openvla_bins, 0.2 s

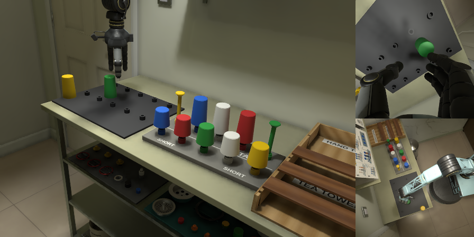R -256 -212 1284, -6 87 48, -18 -49 85, 58, tips 0 -42 176, 30 39 178, 0 40 178, -30 39 178. Camera 540, 6 -90 -44

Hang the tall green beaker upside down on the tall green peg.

111 126 142 128 128 128 98 128 128 128 128 128 128 128 128 128 128 128 128
